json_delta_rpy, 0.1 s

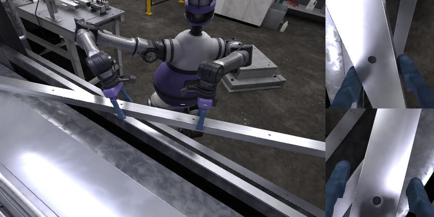R 435 -430 1072, 22 35 -91, 91 -40 7, 80. L 559 -145 1083, 24 -3 -97, -89 39 -23, 50. Camera 960 -444 1633, -65 22 -73, 23 97 9

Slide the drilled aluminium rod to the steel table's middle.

{"right": {"position": {"x": 9.4, "y": 21.4, "z": -0.4}, "rotation": {"roll": 2.5, "pitch": -1.3, "yaw": 0.0}}, "left": {"grip": 0.40}}
